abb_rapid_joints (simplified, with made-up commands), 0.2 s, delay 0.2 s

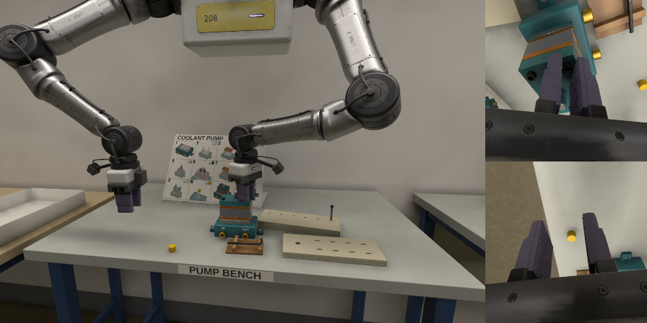R joints 46 53 -118 112 27 -53 -4, 219 -271 990, 0 0 -100, -100 -8 0, 34. L joints 33 17 -118 109 22 -79 -7, 107 29 987, 0 0 -100, 85 -52 0, 12. Torso joints 708. Base. Camera 817 111 1240, -97 -13 -21, -13 99 -1
T_ROB_R: MoveAbsJ [45.7,52.5,-118.3,112.5,27.4,-53.0,-4.0], v10, fine, tool0;
T_ROB_R: g_MoveTo 33.9;
T_ROB_L: MoveAbsJ [32.6,17.4,-117.5,108.6,21.8,-79.1,-7.4], v10, fine, tool0;
T_ROB_L: g_MoveTo 12.5;
Set_torso [708.3];
Set_base [0.0,0.0,0.0];

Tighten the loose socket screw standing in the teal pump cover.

T_ROB_R: MoveAbsJ [45.9,52.4,-118.3,112.4,27.6,-53.0,-4.1], v10, fine, tool0;
T_ROB_L: MoveAbsJ [33.8,18.6,-117.1,108.7,22.7,-78.0,-8.8], v80, fine, tool0;
Set_base [0.0,0.1,0.0];
